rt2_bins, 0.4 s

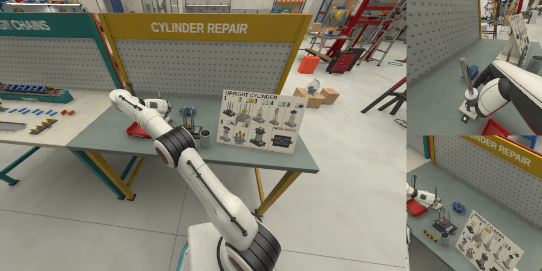R 815 288 90, 63 -3 -77, -4 -100 1, 25, tips 21 34 176, 21 97 178, 9 64 89, -15 61 80, -32 59 72. Base. Camera 24 146 589, 72 -11 -69, -16 -99 0

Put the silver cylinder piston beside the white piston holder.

0 132 132 103 128 128 130 237 128 128 128 128 128 128 128 128 128 128 128 128 128 128 128 128 128 128
